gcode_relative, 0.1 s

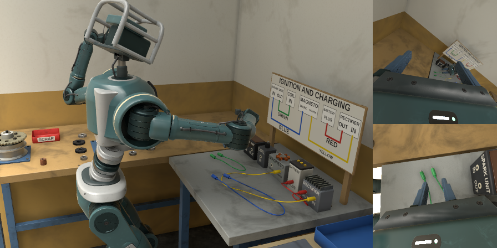R 516 66 85, -8 61 -79, 99 12 -1, 34. L 173 415 463, 96 -5 -29, 8 -91 41, 110. Base. Camera -214 -1315 732, 33 88 -34, 94 -34 3

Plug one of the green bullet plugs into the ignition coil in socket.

T1 G91 G1 X-0.8 Y2.7 Z-2.4 A0.0 B-0.2 C1.8 S33.6
